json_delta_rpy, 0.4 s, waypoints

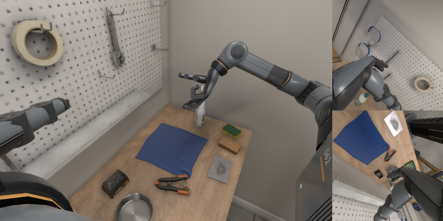R 522 -285 1308, 88 43 -21, -37 32 -88, 96, tips 17 -13 122, 29 106 123, 6 107 125, -13 40 67. L 487 237 1542, 70 -67 -25, -66 -74 13, 96, tips 17 13 122, 29 -106 124, 6 -107 125, -18 -107 121. Camera 272 264 1655, 42 -69 -59, -86 -51 -2

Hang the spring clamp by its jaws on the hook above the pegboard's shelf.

{"right": {"position": {"x": 17.0, "y": 56.7, "z": -104.8}, "rotation": {"roll": 16.6, "pitch": 23.2, "yaw": -5.7}, "thumb": {"thumb_x": 0.0, "thumb_y": 0.3, "thumb_z": 0.1}, "ring": {"ring_x": 0.2, "ring_y": 0.0, "ring_z": -0.1}}, "left": {"position": {"x": -0.2, "y": 0.2, "z": 0.2}}}
